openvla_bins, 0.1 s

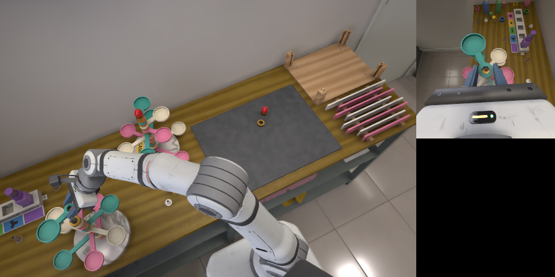R -413 208 866, -59 65 48, -48 -76 44, 33. Base. Camera 1193, -5 -48 -87

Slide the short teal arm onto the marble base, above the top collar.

125 133 132 128 129 131 65 128 128 128
